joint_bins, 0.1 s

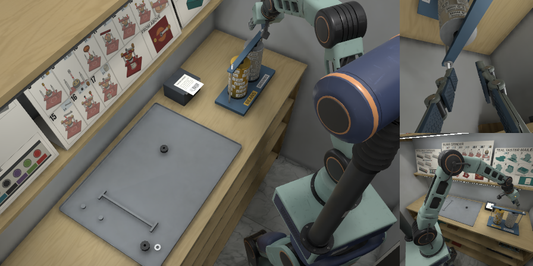R joints -3 28 -10 93 -4 24 15, 707 -76 310, 57 -15 -81, 26 97 0, 35. Torso joints 387. Base. Camera -323 571 1252, 55 -22 -81, -37 -93 0

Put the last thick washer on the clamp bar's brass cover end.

128 121 134 139 129 127 123 67 128 128 128 128
